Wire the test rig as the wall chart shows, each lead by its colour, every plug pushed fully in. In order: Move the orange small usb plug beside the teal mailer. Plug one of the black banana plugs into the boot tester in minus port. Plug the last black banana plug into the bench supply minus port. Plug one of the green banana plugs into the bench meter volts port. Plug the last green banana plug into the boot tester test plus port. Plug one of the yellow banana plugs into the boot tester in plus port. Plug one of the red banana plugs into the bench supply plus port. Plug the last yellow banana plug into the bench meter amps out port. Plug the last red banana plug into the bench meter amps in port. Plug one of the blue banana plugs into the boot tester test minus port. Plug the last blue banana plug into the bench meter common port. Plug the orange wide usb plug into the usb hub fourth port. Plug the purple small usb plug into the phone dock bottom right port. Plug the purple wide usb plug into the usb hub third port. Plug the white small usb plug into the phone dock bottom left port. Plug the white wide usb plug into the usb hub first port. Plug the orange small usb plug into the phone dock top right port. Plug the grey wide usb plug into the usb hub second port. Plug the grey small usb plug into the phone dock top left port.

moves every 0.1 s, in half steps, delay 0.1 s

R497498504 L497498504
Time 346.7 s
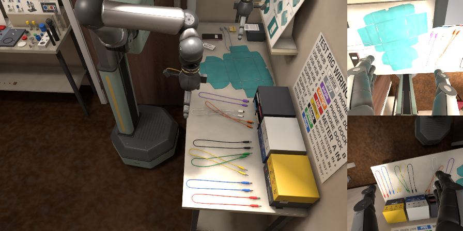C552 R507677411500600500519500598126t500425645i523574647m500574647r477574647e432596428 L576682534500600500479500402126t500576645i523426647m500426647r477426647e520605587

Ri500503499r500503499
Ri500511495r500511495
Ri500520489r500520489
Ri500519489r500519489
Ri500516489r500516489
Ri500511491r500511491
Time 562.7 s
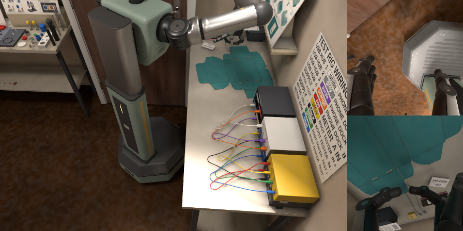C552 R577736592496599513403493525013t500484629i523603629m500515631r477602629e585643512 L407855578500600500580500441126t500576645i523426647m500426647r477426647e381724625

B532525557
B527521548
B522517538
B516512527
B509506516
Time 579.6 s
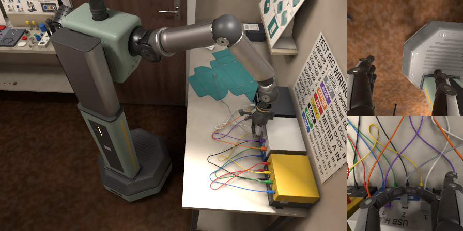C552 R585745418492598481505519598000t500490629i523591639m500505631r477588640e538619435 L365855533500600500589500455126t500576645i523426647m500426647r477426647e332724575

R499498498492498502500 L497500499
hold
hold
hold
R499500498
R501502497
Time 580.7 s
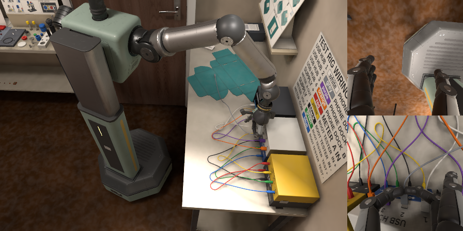C552 R586746418490597476503524597000t500490629i523591639m500505631r477588640e540621437 L365855533500600500589500455126t500576645i523426647m500426647r477426647e332724575

R506492499508494489500t500504497i500501499m500494496r500496502
R508490498509494488500i500501500m500493496
R511488499509494488500t500505497i500501499m500492495r500496502
R514490501508494489500t500506496m500491494r500495502
R519492501i500498501r500495502
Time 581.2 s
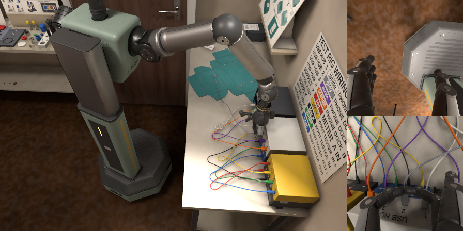C552 R587745417499598483501517598000t500490630i523590639m500505631r477583642e535617432 L365855533500600500589500455126t500576645i523426647m500426647r477426647e332724575

R523492501i500495503r500496502
R527494503i500494503
hold
R519496501i500496502r500499501
Ri500495502
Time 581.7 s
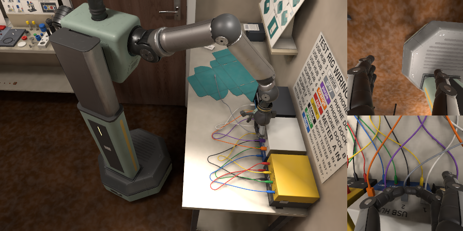C552 R589744418500599483501517599000t500489630i523583643m500506631r477579645e536618433 L365855533500600500589500455126t500576645i523426647m500426647r477426647e332724575

hold
Ri500496502r500499500
R513496502
R508496502t500506496r500500499
R504498503t500503497i500506497m500495496r500507497
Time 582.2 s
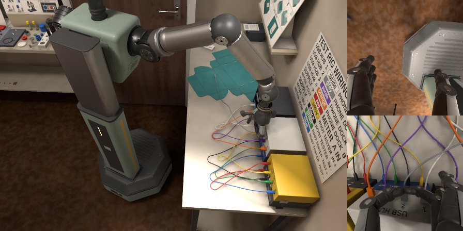C552 R589744418500599483501517599000t500489630i523578645m500505631r477577645e535617433 L365855533500600500589500455126t500576645i523426647m500426647r477426647e332724575

R501498502t500498498i500514492m500503498r500517491
R501496502t500495500i500517490m500509500r500518489
R498496501t500494500i500516489m500510501r500517488
Rt500495500i500512491m500507501
R493496499i500508494r500506495
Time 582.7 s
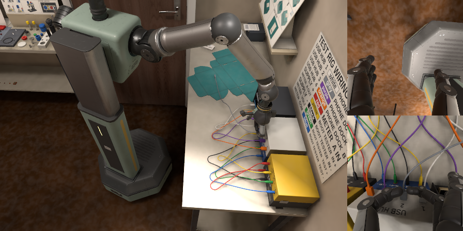C552 R589744418501599484500516599010t500485629i523597634m500513631r477599633e535617432 L365855533500600500589500455126t500576645i523426647m500426647r477426647e332724575

R489482501t500499500
R482464501r500501499
R471448505i500501499r500502498e470454507
R461440512503498501500t500499500m500501500e460446511
R456452540503484501500t500496500m500505500
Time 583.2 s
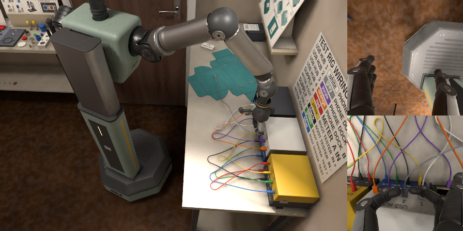C552 R584736419501599484500516599014t500483629i523601630m500515631r477601631e528607434 L365855533500600500589500455126t500576645i523426647m500426647r477426647e332724575

R455470572504468503500t500492500m500508500
R454482599506458503500t500490500m500511500
R453488613506452503500t500488500m500511500
R451490618506450503500t500488502m500512502e484484504
R451492618506450503500t500488507m500512507e491510466
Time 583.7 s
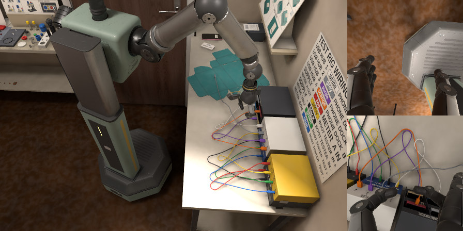C552 R572729443504599488465512593038t500472629i523601630m500527631r477601631e521598438 L365855533500600500589500455126t500576645i523426647m500426647r477426647e332724575

R451492618506450503500t500487511m500511510e501536444
R451494618506450503500t500491510m500508509e518546458
R450500617505452504500t500495506e535534497
R448506618503452505500e546524530
R447512618503452505500e555526545
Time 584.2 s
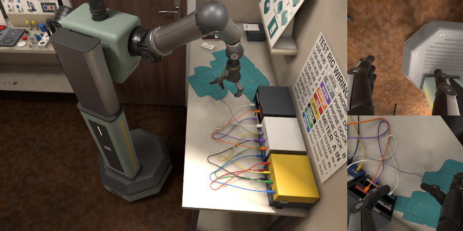C552 R558728476505600495426507567066t500457641i523601630m500541642r477601631e527607433 L365855533500600500589500455126t500576645i523426647m500426647r477426647e332724575

R444512618503454505500e559532554
R445512615503456505500e559532566
R446512614503454505500e555530579
R450510608504454503500e542520589
R454510599504456503500e529508594
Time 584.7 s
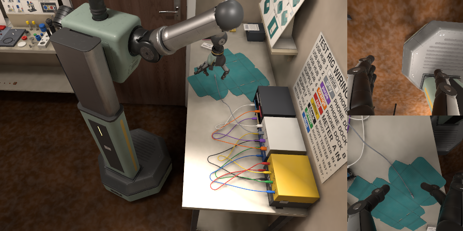C552 R544732508501600498404502528066t500457641i523601630m500541643r477601631e542615454 L365855533500600500589500455126t500576645i523426647m500426647r477426647e332724575

R462518580504464503500e520504590
R471532564504472503500e515508581
R479548546504480503500
R484560534503486501500
R488566525502488499500
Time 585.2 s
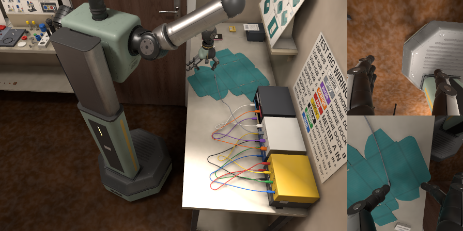C552 R535742527500600499400500500066t500458641i523601630m500541643r477601631e547618477 L365855533500600500589500455126t500576645i523426647m500426647r477426647e332724575

R490568519500486500500
R493556516500488500500
R495540512503492501500
R496522505503494501500
R499504498502498499500
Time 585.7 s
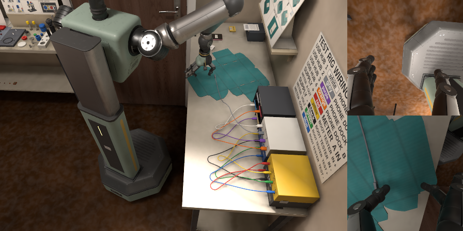C552 R533758532500600499401500489066t500458641i523601630m500541643r477601631e549626489 L365855533500600500589500455126t500576645i523426647m500426647r477426647e332724575

hold
hold
R499500498
R500508500
R501516502
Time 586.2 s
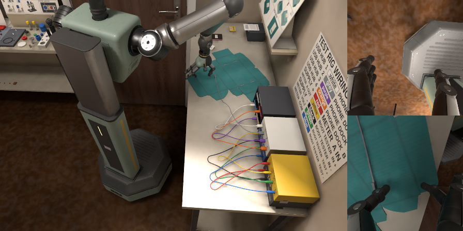C552 R533758532500600500401500489066t500458641i523601630m500541643r477601631e549627489 L365855533500600500589500455126t500576645i523426647m500426647r477426647e332724575

R501520502
R500518500
R499510498
hold
R497500499
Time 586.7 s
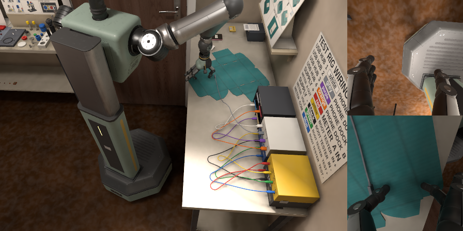C552 R533762533500600500401500489066t500458641i523601630m500541643r477601631e550629491 L365855533500600500589500455126t500576645i523426647m500426647r477426647e332724575

R497502499
R499502498
R499504498
R502502504500502500500
R505502509500504500500
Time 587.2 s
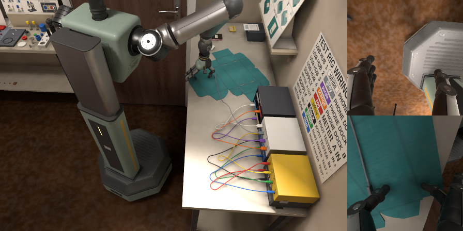C552 R533763533500600500401500489066t500458641i523601630m500541642r477601631e550630492 L365855533500600500589500455126t500576645i523426647m500426647r477426647e332724575

R508502518500506500500
R509502525500508500500t500499500
R512502530502510499500
R516502532502512499500
R516502532500512500500m500499500
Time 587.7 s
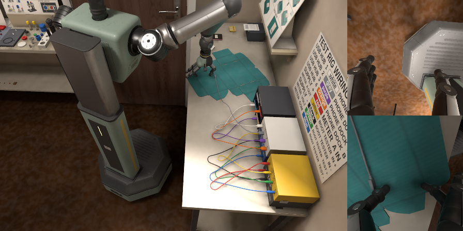C552 R536763540500600500400500498065t500458641i523601630m500541643r477601631e549631496 L365855533500600500589500455126t500576645i523426647m500426647r477426647e332724575

R517502534500510500500
R519502535500512500500t500498501
R519502535500512500500
R521502534500512500500m500500501
R520502532500512500500
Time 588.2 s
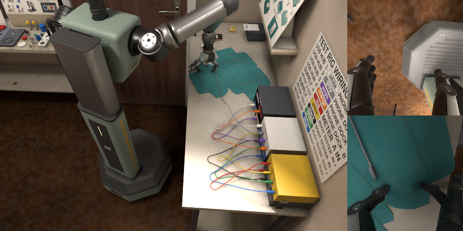C552 R541763550500600500400500508065t500457641i523601630m500541642r477601631e547632502 L365855533500600500589500455126t500576645i523426647m500426647r477426647e332724575

R521502530500512500500
R519502526502510499500
R518502524502510499500
R515502519500508500500
R511502512
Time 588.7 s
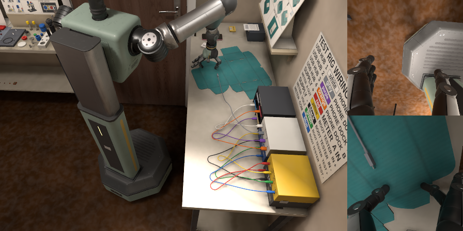C552 R545763557500600500402500518066t500457641i523601630m500541643r477601631e546634506 L365855533500600500589500455126t500576645i523426647m500426647r477426647e332724575

R506502506500504500500
R504502503
hold
Rt500500499
Rt500500499
Rt500501500
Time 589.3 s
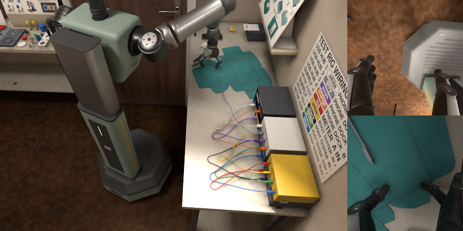C552 R546763558499600500402500519066t500457641i523601630m500541643r477601631e546634506 L365855533500600500589500455126t500576645i523426647m500426647r477426647e332724575

R502504499
hold
R504504503
R507504508499504498500
R511504512499508498500
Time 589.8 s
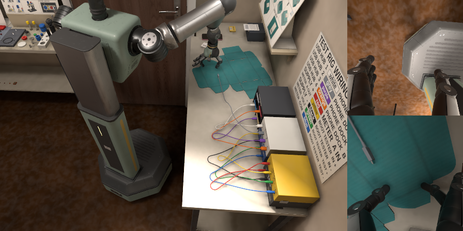C552 R547763559500600500402500520066t500458641i523601630m500542643r477601631e546635507 L365855533500600500589500455126t500576645i523426647m500426647r477426647e332724575

R513502516502508499500
R516502516502510499500t500499500
R517502518500510500500
R518502520499510498500
R516502521499512498500m500499500
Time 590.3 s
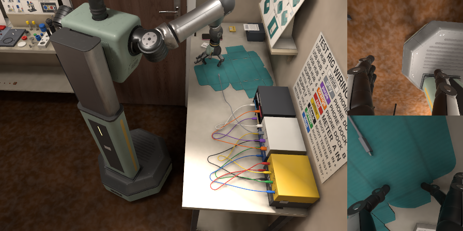C552 R551763564500600500404500529066t500458641i523601630m500542643r477601630e545637510 L365855533500600500589500455126t500576645i523426647m500426647r477426647e332724575

R515504519500510500500
R515502515502510499500
R513502511501508497500
R509502509500506500500
Rm500499501
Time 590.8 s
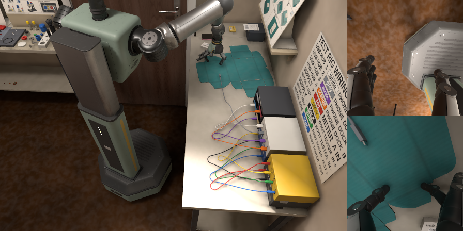C552 R554763569499600500407499536066t500457641i523601630m500541642r477601630e544639513 L365855533500600500589500455126t500576645i523426647m500426647r477426647e332724575

hold
hold
Re490494515
R499492498e498496501
R501478497500496496500
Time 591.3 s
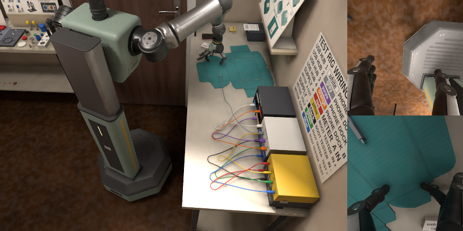C552 R554762569499600500407499537066t500457641i523601630m500541643r477601630e544638513 L365855533500600500589500455126t500576645i523426647m500426647r477426647e332724575

R506474485500490496500
R511474466499482498500m500501499
R519482439498474501500
R526488419501472502500
R528494409500474500500
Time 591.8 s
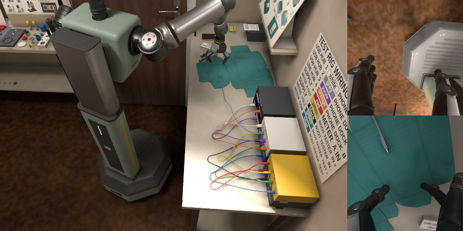C552 R559757557501600500402501519066t500457641i523601630m500541642r477601630e547632502 L365855533500600500589500455126t500576645i523426647m500426647r477426647e332724575

R529498411500474500500
R526504422498476501500
R517510443498482501500
R510516465500488500500
R506520483
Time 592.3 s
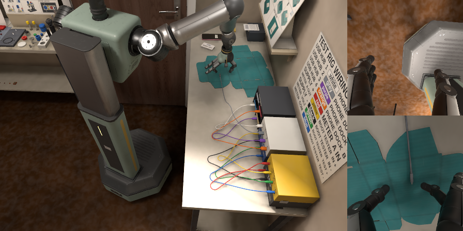C552 R565759539500600501400500499067t500457641i523601630m500541642r477601630e550630489 L365855533500600500589500455126t500576645i523426647m500426647r477426647e332724575

R505516493
R508508498499500498500
R511500499
R512498498
R513498499
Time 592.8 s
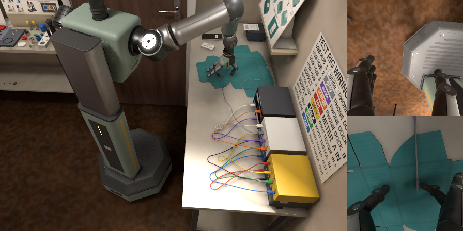C552 R568761538501600500400501499067t500457641i523601630m500541642r477601630e551632490 L365855533500600500589500455126t500576645i523426647m500426647r477426647e332724575

R513498499
R513498499
R512498498
R508490498
R502480499m500499501
